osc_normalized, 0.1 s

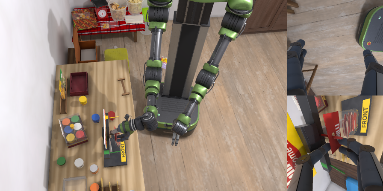R 773 -363 263, 14 -50 -85, -16 84 -52, 15, tips 0 -17 146, 12 16 146, -12 15 147. L 566 -19 -14, 0 0 -100, -100 0 0, 126, tips 0 75 145, 12 -74 147, -12 -74 147. Base. Camera 1348 -169 1561, -56 -5 -83, -13 99 3

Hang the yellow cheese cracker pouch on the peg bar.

[0.000, 0.000, 0.000, 0.000, 0.000, 0.000, 0.76, 0.000, 0.000, 0.000, 0.000, 0.000, 0.000, 0.000, 0.000, 0.000, 0.000, 0.000, 0.000, 0.000, 0.000, 0.000, -1.00, 0.000, 0.000, 0.000, 0.000, 0.000, 0.000, 0.000, 0.000, 0.000, 0.000, 0.000, 0.000]
